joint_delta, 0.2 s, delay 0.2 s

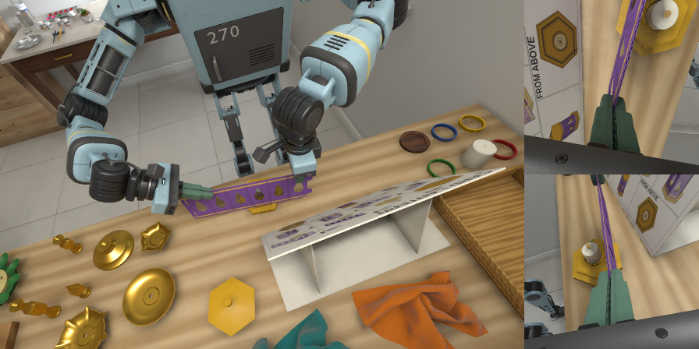R joints 59 50 -40 91 -73 68 -64, 517 -217 139, 10 81 -58, 99 -13 0, 2. L joints 110 6 -104 68 -83 78 -37, 547 10 133, -1 0 -100, -99 13 1, 2. Torso joints 464. Base. Camera 885 -110 659, -58 6 -81, 28 95 -13

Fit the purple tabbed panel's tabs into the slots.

R491497499496497492488499 L501498480503507480505499 B500500500
